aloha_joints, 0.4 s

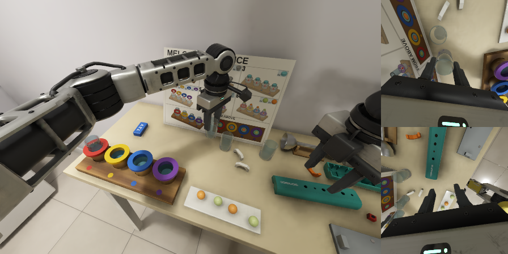R joints 99 63 -88 130 -80 95 -47, 331 -222 164, 1 0 -100, -91 -41 0, 46. L joints 85 8 -81 65 82 -95 -68, 520 11 107, 0 -1 -100, -82 57 -1, 41. Torso joints 382. Base. Head 10 42. Camera 122 15 442, 73 13 -67, 17 -98 0
[1.477, 0.134, -1.409, 1.142, 1.427, -1.659, -1.178, 0.37, 1.736, 1.100, -1.531, 2.263, -1.399, 1.666, -0.825, 0.42, 0.382, 0.000, 0.000, 0.000, 0.176, 0.733]

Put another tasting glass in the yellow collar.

[1.528, 0.374, -1.369, 1.449, 1.512, -1.745, -1.106, 0.33, 1.738, 1.100, -1.530, 2.262, -1.397, 1.667, -0.826, 0.42, 0.381, 0.000, 0.000, 0.000, 0.176, 0.733]
